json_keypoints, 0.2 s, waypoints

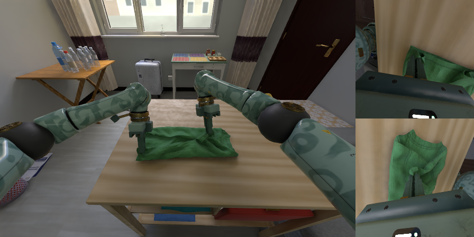R 617 -140 48, -40 -16 -90, -83 -36 43, 4. L 528 141 31, -42 0 -91, 91 1 -42, 3. Base. Head 0 39. Camera 237 0 424, 78 0 -63, 0 -100 0
{"right": {"points": [664.5, -121.0, 156.2, 626.7, -135.9, 42.7, 607.0, -144.6, 52.9]}, "left": {"points": [578.5, 141.7, 140.3, 538.2, 141.4, 26.7, 517.6, 141.2, 36.2]}, "base": [0.0, 0.0, 0.000], "head": [-0.001, 0.680]}

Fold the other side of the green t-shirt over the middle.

{"right": {"points": [666.2, -119.1, 151.8, 628.5, -135.9, 38.5, 608.9, -144.8, 48.8]}, "left": {"points": [579.0, 141.6, 139.9, 539.6, 141.4, 25.9, 518.3, 141.2, 35.7]}, "base": [0.2, 0.0, 0.000], "head": [-0.001, 0.664]}
